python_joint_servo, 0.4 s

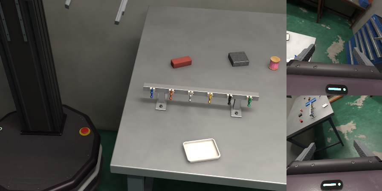R joints 14 44 -31 95 -60 10 -142, 432 -80 179, 9 85 -52, 92 -27 -28, 110. L joints -8 110 -93 138 66 4 -106, 272 338 267, 83 -23 -50, -10 -96 27, 110. Torso joints 886. Camera 1098 487 754, -74 -3 -67, -4 100 0
right.servo_j([0.239, 0.762, -0.542, 1.658, -1.047, 0.170, -2.485])
right.gripper.move(0.110)
left.servo_j([-0.146, 1.918, -1.615, 2.401, 1.145, 0.064, -1.847])
left.gripper.move(0.110)
torso.move(0.886)

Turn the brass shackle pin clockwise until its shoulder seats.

right.servo_j([0.242, 0.762, -0.543, 1.657, -1.048, 0.169, -2.483])
left.servo_j([-0.133, 2.000, -1.556, 2.394, 1.020, 0.020, -1.678])
left.gripper.move(0.070)
